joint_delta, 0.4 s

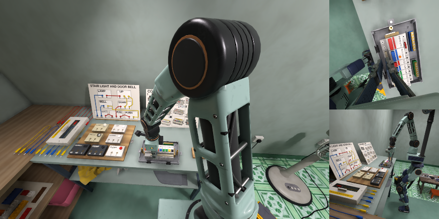R joints -29 21 8 130 -6 29 -47, 320 212 77, 0 0 -100, 100 -2 0, 11. Torso joints 350. Base. Camera 5 139 696, 76 4 -65, 5 -100 0

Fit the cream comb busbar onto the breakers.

R496509497505496484504500 B500500500
